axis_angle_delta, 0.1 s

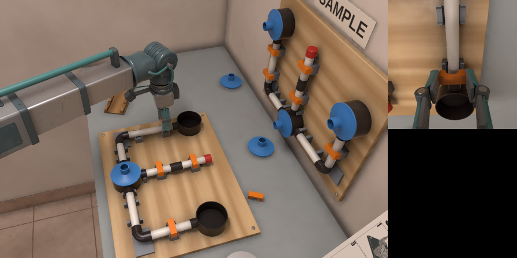R 657 287 921, 0 0 -100, -1 100 0, 39. Base. Camera 525 -455 1662, 20 66 -72, 96 -28 1

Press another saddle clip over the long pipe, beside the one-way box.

position: -0.1 0.1 -0.2; rotation: -0.39 -0.44 -0.81 0.4; gripper: 2.8
base: 0.0 0.0 0.0
